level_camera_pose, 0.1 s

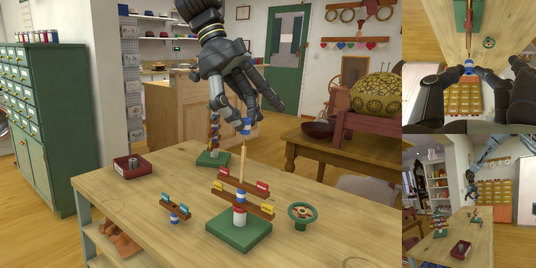R 93 146 563, 37 87 -32, 70 -4 71, 17, tips 0 -21 176, 30 94 176, 0 20 177, -30 102 174. Camera 431, 0 31 95, 100 -1 0
R523537391537587468570496571017t500500500i500500500m500500500r500500500

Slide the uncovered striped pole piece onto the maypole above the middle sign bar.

R523540391537587468570497571002t500507498m500490497r500506496
